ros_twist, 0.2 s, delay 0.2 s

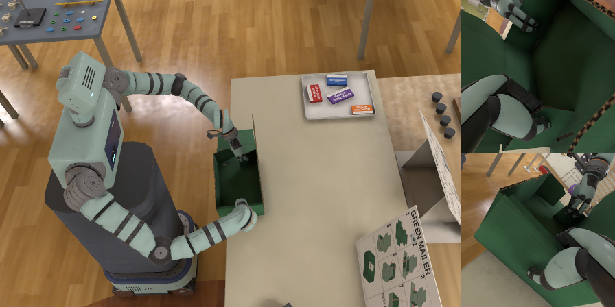R 530 -152 37, -1 7 -100, -5 100 7, 5, tips 13 39 102, 18 55 104, 3 56 104. L 538 91 51, 26 11 -96, -41 91 0, 0, tips 12 -33 103, 17 -41 104, 2 -42 104. Base. Camera 660 -950 1519, -10 59 -80, 99 2 -11

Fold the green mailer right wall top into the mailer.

right_twist: {linear: {x: -0.004, y: 0.003, z: -0.010}, angular: {x: 0.00, y: 0.00, z: 0.00}}
right_gripper: {position: 0.000}
right_thumb: {thumb_x: 0.000, thumb_y: -0.005, thumb_z: 0.000}
right_index: {index_x: 0.000, index_y: 0.000, index_z: 0.000}
right_middle: {middle_x: 0.000, middle_y: 0.000, middle_z: 0.000}
left_twist: {linear: {x: 0.000, y: 0.000, z: 0.000}, angular: {x: 0.00, y: 0.00, z: 0.00}}
left_gripper: {position: 0.000}
left_thumb: {thumb_x: 0.000, thumb_y: 0.000, thumb_z: 0.000}
left_index: {index_x: 0.000, index_y: 0.000, index_z: 0.000}
left_middle: {middle_x: 0.000, middle_y: 0.000, middle_z: 0.000}
cmd_vel: {linear: {x: 0.000, y: 0.000}, angular: {z: 0.00}}
